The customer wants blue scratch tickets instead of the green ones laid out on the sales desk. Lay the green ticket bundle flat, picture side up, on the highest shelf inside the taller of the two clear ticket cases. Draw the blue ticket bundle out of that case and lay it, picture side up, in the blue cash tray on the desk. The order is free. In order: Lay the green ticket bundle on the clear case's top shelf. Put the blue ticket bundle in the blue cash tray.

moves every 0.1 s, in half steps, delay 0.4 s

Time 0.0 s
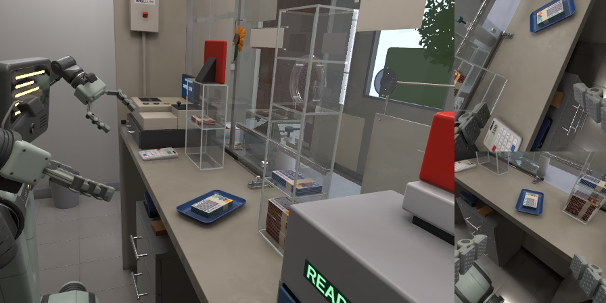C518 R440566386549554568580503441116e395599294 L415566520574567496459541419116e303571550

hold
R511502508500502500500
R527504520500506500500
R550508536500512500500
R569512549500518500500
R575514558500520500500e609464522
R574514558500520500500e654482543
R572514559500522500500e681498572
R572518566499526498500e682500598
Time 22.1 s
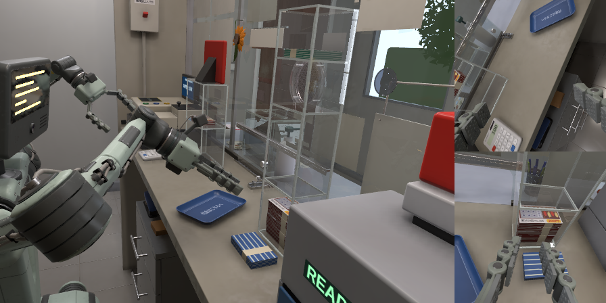C518 R505579427583555512514500401016e453554335 L415566520574567496459541419116e303571550

R504524476500490500540
R510540460499484503540
R513550452499480503540
R514558449499480503540
R516562453499480503540
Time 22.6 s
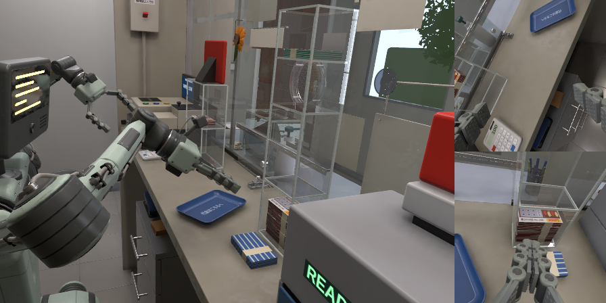C518 R505581424582555515518500402000e452557331 L415566520574567496459541419116e303571550

R516562464499484503540
R517560475501488502540
R515548489501494502540
R510532498500498500540
R504516500498500501540
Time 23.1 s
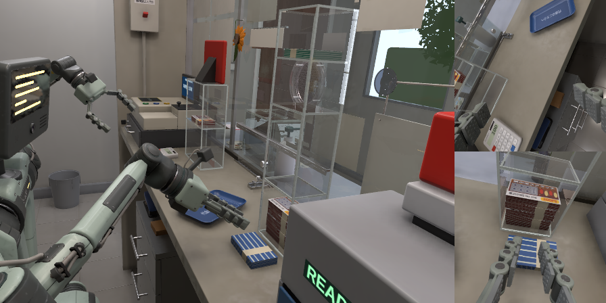C518 R509595413577557528534500406034e445574316 L415566520574567496459541419116e303571551

R500506500500500500532
hold
hold
R507504506
R514510511e510484511
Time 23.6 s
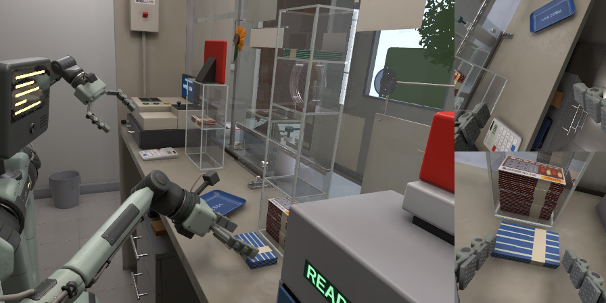C518 R512605411576557531538500407104e442583311 L415566520574567496459541419116e303571550

R518520511
R519526507
R518530505
R514524507
R509514505
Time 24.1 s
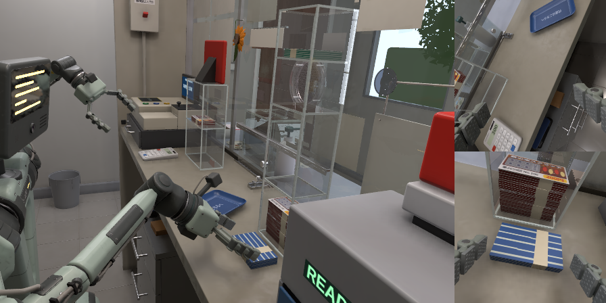C518 R514607413576557531538500407116e444581312 L415566520574567496459541419116e303571551

R503504501
hold
hold
R500500500500500500460
R500500500500500500460
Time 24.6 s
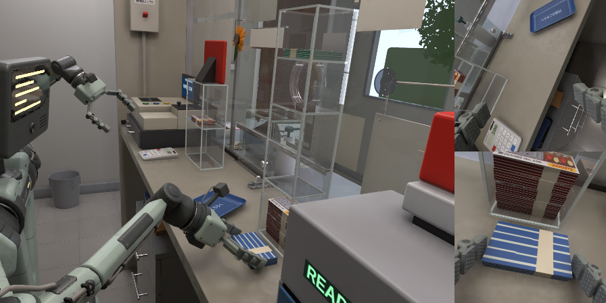C518 R517612414576557531538500407116e445581314 L415566520574567496459541419116e303571551

R500500500500500500460
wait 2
R500500500500500500460
R500502500500500500490
R500502500500500500490
R499498498500500500490
R492484497
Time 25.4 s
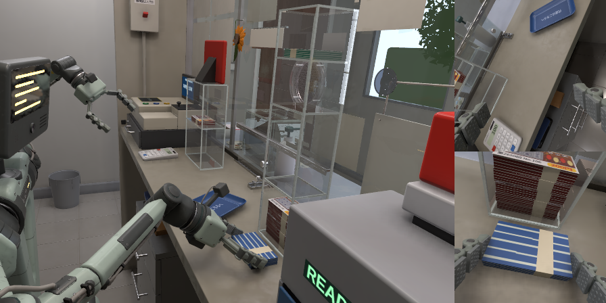C518 R517612414576557531538500407109e445581314 L415566520574567496459541419116e303571551

R484462494
R473440490498500501500
R468432488495498503500
R471448496486490504500
R480472505477484508500
R485490511474480510500
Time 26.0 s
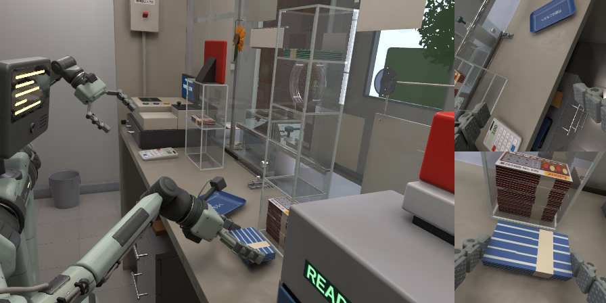C518 R514605412576557531538500408109e444581312 L415566520574567496459541419116e303571551

R488496512474478510500e512468521
R489500510474480510500e509464520
R489500510475480512500e514466526
R490502511473480513500
R492502511472480511500
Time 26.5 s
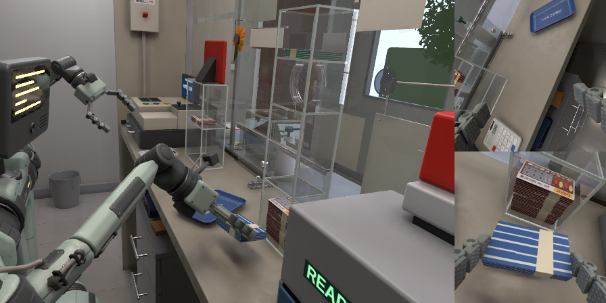C518 R508598413566569529552486416109e445574315 L415566520574567496459541419116e303571550

R492502511474480510500
R490500511476480509500
R490500511474480510500
R489500510474480510500
R489500510474480510500
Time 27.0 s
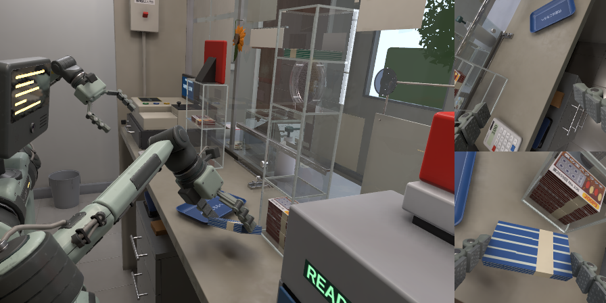C518 R506598416554581522568474431109e449567321 L415566520574567496459541419116e303571551

R491500509474480510500
R492500511474480510500
R490500511474480510500
R490500511474480510500e510470546
R490500511474480510500
